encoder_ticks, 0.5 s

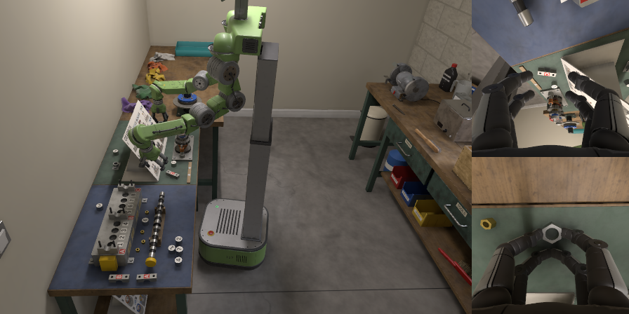R joints 7 10 39 30 152 94 -46, 552 -255 817, 0 0 -100, -98 -18 0, 23, tips 18 -17 147, 18 22 147, -18 6 143, -18 -4 142. L joints 42 -19 82 32 132 153 -114, 373 372 972, -8 -41 -91, 98 -21 0, 55, tips 19 36 146, 18 -36 146, -18 -35 146, -18 35 147. Torso joints 826. Base. Camera -120 1704 2023, 7 -81 -58, -99 -11 5
2129,2163,2486,2395,3777,3120,1527,23,18,-17,147,18,22,147,-18,6,143,-18,-4,142,2523,1830,2986,2410,3550,3786,753,55,19,36,146,18,-36,146,-18,-35,146,-18,35,147,826,0,0,2048

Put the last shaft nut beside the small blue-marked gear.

2130,2149,2508,2403,3769,3141,1517,8,18,17,127,18,-27,117,-18,-27,119,-18,28,119,2523,1829,2986,2411,3550,3786,752,55,19,35,146,18,-35,146,-18,-35,146,-18,34,147,826,0,0,2048
